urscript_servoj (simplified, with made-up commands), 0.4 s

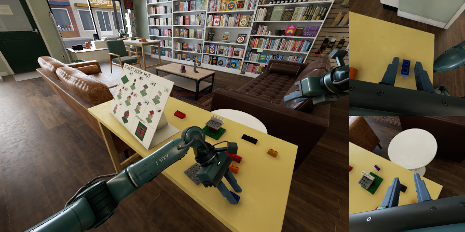R joints 54 57 -20 100 -123 87 20, 570 -400 234, 71 1 -70, 0 -100 -1, 29. L joints 48 -3 -55 81 -97 87 -61, 347 -170 29, -45 -60 -66, -79 61 -1, 33. Torso joints 265. Base. Camera 118 2 453, 84 2 -55, 3 -100 0
right: servoj([0.9472, 1.0019, -0.3577, 1.7491, -2.1476, 1.5168, 0.3522])
right: rq_move(187)
left: servoj([0.8349, -0.0451, -0.9658, 1.4095, -1.6981, 1.5127, -1.0692])
left: rq_move(179)
set_torso([0.265])
set_base([0.000, 0.000, 0.0000])

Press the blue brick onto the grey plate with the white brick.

left: servoj([0.8295, -0.0434, -0.9708, 1.4050, -1.7018, 1.5059, -1.0771])
